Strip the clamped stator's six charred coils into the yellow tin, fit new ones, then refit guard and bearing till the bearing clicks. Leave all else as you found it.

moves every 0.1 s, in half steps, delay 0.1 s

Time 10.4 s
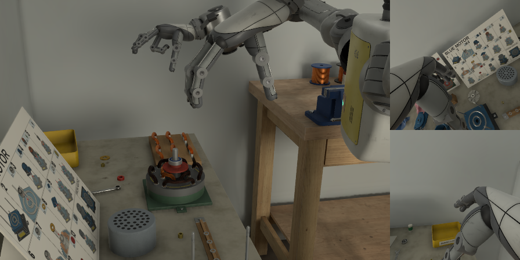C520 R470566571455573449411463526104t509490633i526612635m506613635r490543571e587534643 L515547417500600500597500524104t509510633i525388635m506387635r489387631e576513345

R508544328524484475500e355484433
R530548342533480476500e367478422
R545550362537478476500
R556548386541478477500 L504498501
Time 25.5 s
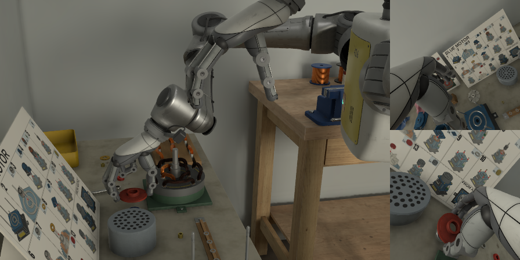C520 R465629484500600500402500482059t512511634i526587635m507587635r489546560e514549571 L516548417500600500597500524104t509510633i525388635m506387635r489387631e576512345

R503530502t500510499i500495500m500496499
R503516502t500503500i500498500m500499500
Rt500499500i500501500m500501500
hold
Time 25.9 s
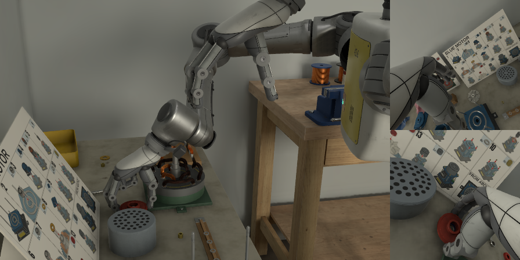C520 R465636484500600500402500482060t512511634i526588635m507587635r489546560e514555571 L516548417500600500597500524104t509510633i525388635m506387635r489387631e577512345

Ri500501500
Rt500498500m500501500
Rt499496500i500503500m500503500
Rt499494500i499504500m500504500
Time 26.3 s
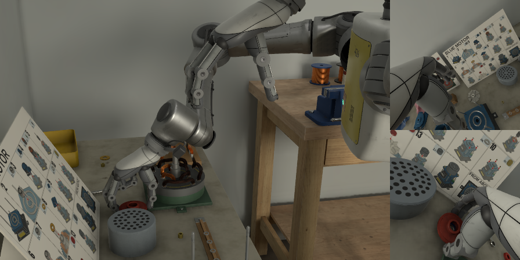C520 R464636484500600500402500482062t512511634i526590635m507589635r489546560e514555571 L516548417500600500597500524104t509510633i525388635m506387635r489387631e576512345

Rt499493500
R503504502t499493500i500501500m500501500
R505486503t499493500
R505462503t499493500
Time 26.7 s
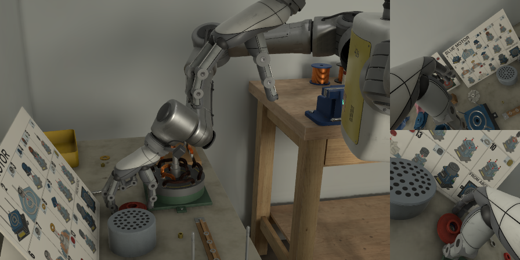C520 R464636484500600500402500482068t512508634i526593635m507593635r489546560e514555571 L516548417500600500597500524104t509510633i525388635m506387635r489387631e576512345

R505434503500504500500t500499500i500501500m500501500r500499503e498452506
R504420508501510498500t500502500i500499500m500499500r500497511e497438501
R507428514501522496500t501506500i500495500m500495500e498444499
R512442522500532493500t501508500i500491500m500491500
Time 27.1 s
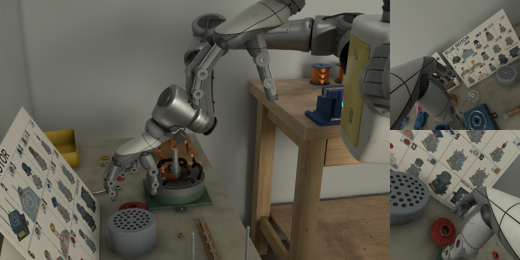C520 R465625485500600500401500485073t511504634i526593635m507593635r489544564e514547572 L516548417500600500597500524104t509510633i525388635m506387635r489387631e576513345

R517458533501538491500t502510500i500490500m500489500
R517462540501538491500t502511500i500489500m500489500
R517462543501538491500t502511500i500489500m500489500
R520462542499538490500t502510500i500489500m500490500
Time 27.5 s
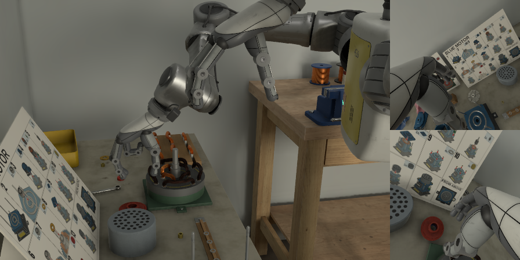C520 R468615491506600499401506510050t513515634i526582636m507581635r489543571e514540573 L516548417500600500597500524104t509510633i525388635m506387635r489387631e576512345

R522464543499540490500t502510500m500495500e505470511
R520466542499538490500t502510500i500494500m500495500
R521468545498538489500t501506500i500498500m500499500
R521474548497538491500t500502499i499496499m500496499r500500499
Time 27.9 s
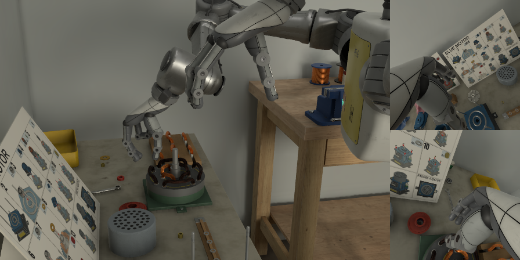C520 R472608499511599495408512536027t515527634i526570636m507571635r489543571e516534577 L516548417500600500597500524104t509510633i525388635m506387635r489387631e577512345

R524482551497540491500t500499500i500498500m500499500r500500501
R525490553497540491500t500502500i500499500m500498500r500500501
R526496555497538491500e514490530
R527496554496538492500t501504500e514494533
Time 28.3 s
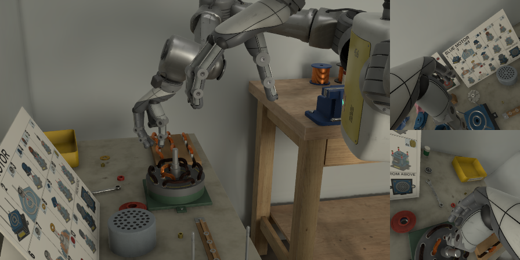C520 R477604509514598488422519560022t515530634i526567635m507569635r489543572e518532583 L516548417500600500597500524104t509510633i525388635m506387635r489387631e577512345

R526496555496538492500t500502500i500498500m500498500r500500499e516496537
R526498555493538493500t500499500i499500500m499500500
R525502553493538493500t500499500
R523504549494538494500t500501500i500501500m500501500
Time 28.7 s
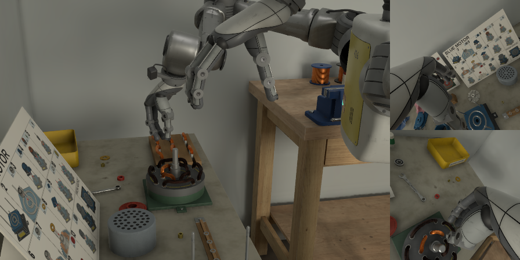C520 R482603519515597479442526578018t516533634i526567635m507567635r489543571e522531592 L516548417500600500597500524104t509510633i525388635m506387635r489387631e576513345

R520516539494538494500
R516528530492538495500
R511540517492538497500
R506548509492536497500
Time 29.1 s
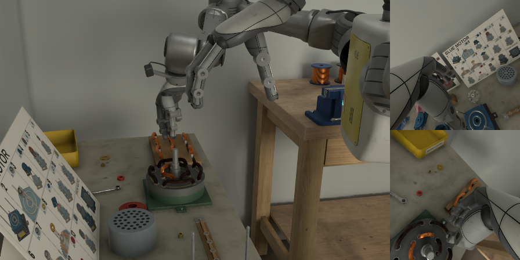C520 R485607527511595470467532589018t516534634i525568635m507568635r489543571e525534598 L516548417500600500597500524104t509510633i525388635m506387635r489387631e577513345

R505550503495524497500
R502544504
R502526501
hold
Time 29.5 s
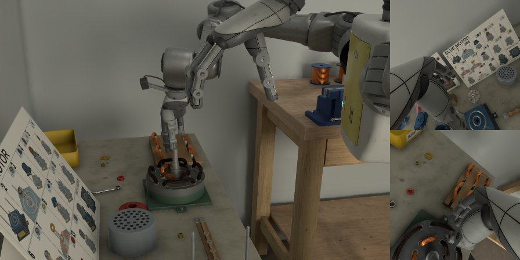C520 R486617528507593465483536592018t516534634i526568635m507568635r489543571e525541599 L515548417500600500597500524104t509510633i525388635m506387635r489387631e577513345

R503500502
hold
hold
R502498501
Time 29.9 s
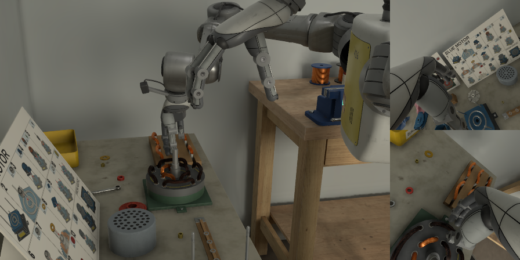C520 R486618528507593465483536592018t516534634i526568635m507568635r489543571e525542599 L516548417500600500597500524104t509510633i525388635m506387635r489387631e577513345

R503502499499500502500
R503514499
R503522499
R503524499
R503518502t500501501i500497500m500497500
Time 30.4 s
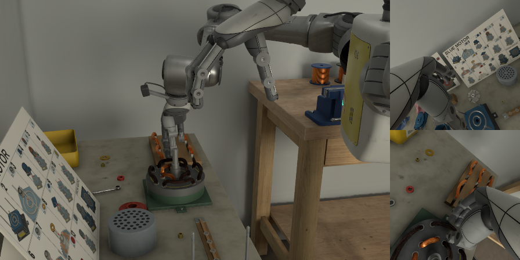C520 R486621527506593465483536592018t516534634i526568635m507568635r489543571e524544599 L516548417500600500597500524104t509510633i525388635m506387635r489387631e577513345

Rt500503501i500495500m500495500
R502502504t501504500i500495500m500495500
Rt501506500i500495500m500495500
Rt501505500i500495500m500495500
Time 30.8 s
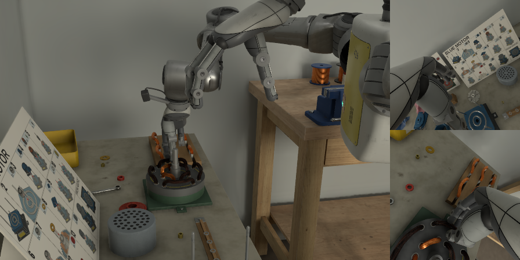C520 R486623527506593465483536592011t516536635i526563635m507563635r489543571e524546599 L516548417500600500597500524104t509510633i525388635m506387635r489387631e577513345

R502498501t501504500i500495500m500495500
Rt500502499i500499499m500499499
Rt501507498i499498499m500498499
R502494501t501513496i499496498m500496498r500500497
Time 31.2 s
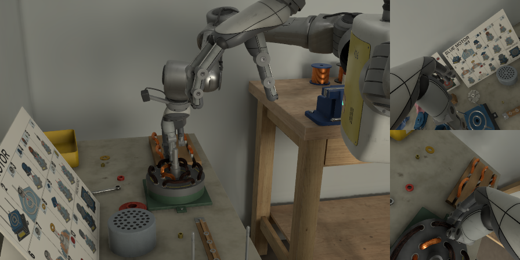C520 R486623527506593465483536592006t516538635i526560636m507560636r489543571e524546599 L516548417500600500597500524104t509510633i525388635m506387635r489387631e577513345

R502480501t502515495i498494498m499494497
R503468502t501513496i499493498r500500497
R503462502t501513496m499493497r500500497e502472504
R502464501t501513495i499492497r500500497e502472501
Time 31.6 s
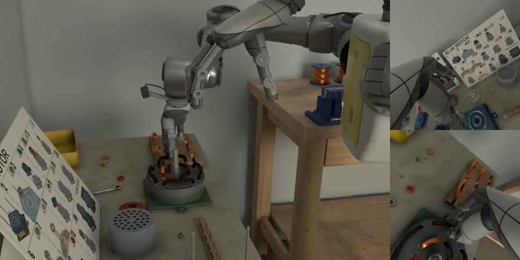C520 R486620527506593465483536592004t517540634i525560636m506560635r489543568e525544599 L515548417500600500597500524104t509510633i525388635m506387635r489387631e577513345

R502468501t501513495m500494497r500500497
R502476501t501514495r500501497
R502486501t501514496i498494498r500501497
Rt501514496r500501497
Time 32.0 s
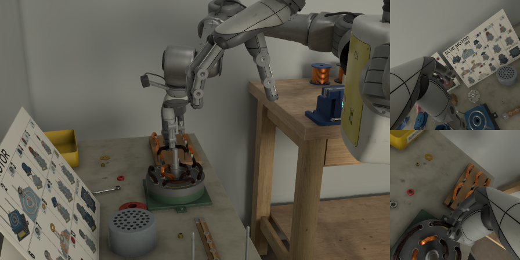C520 R486614527506593465483536592003t517540634i526559635m507559635r489544564e525539599 L516548417500600500597500524104t509510633i525388635m506387635r489387631e576513345

Rt501514496r500501498
Rt501514496
R501490503501498503500t501514495r500502499
R494476506502494504500t501514495
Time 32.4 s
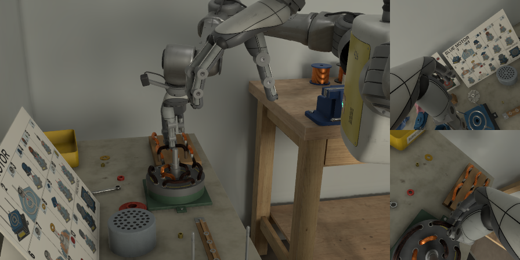C520 R486614527506593465483536592003t517540635i526560636m507559635r489545561e525539599 L516548417500600500597500524104t509510633i525388635m506387635r489387631e576513345

R474470514506488506500t501514495i499493497
R442480529509482511500t501513495
R417494543510478514500t501513496
R408502549509476515500t501514496m500495498e501504503
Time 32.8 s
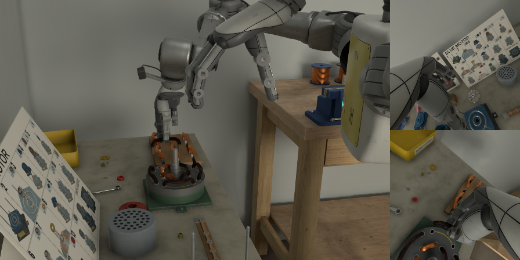C520 R480609530505595469474531591003t517540634i526560635m507559635r489547560e525536599 L516548417500600500597500524104t509510633i525388635m506387635r489387631e576513345

R407504551511476517500t501514495e501504503
R407504551510476518500t501514495e501508503
R408504549508476520500t501514495e501512503
R405502550507476522500t501514495
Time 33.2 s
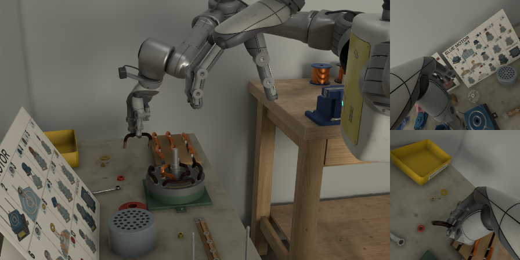C520 R459610541500597476455521587003t517540634i526559635m507560635r489547560e525537600 L516548417500600500597500524104t509510633i525388635m506387635r489387631e577513345

R405504550506476520500t501514495
R407504551506476520500t501514495
R407504551505474522500t501513495e497524498
R407504551503474521500t501513495e498524499
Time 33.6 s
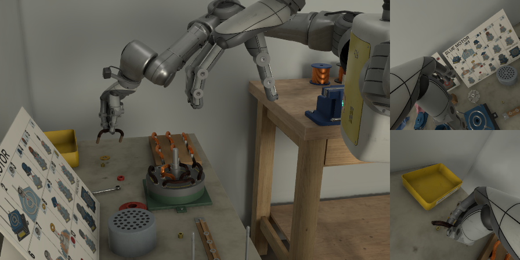C520 R439611552492598481439511578003t517540634i526560635m507560635r489547560e525540600 L516548417500600500597500524104t509510633i525388635m506387635r489387631e577513345

R407502551502476523500t501514496e497528498
R407502551502476523500t501514496e493536488
R407504551500476522500t501514495e489538481
R407506554499476523500t501514495e486538474
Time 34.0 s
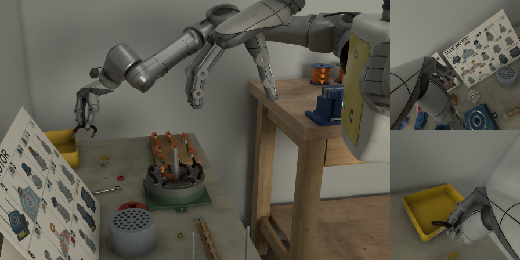C520 R419612562483597481425500566003t517540635i526559635m507560635r489547560e524545598 L516548417500600500597500524104t509510633i525388635m506387635r489387631e577513345

R412510550497476522500t501514495m499494497
R423520545497476522500t501514495
R442530534497482519500t501514495
R471540519498490513500t501514496
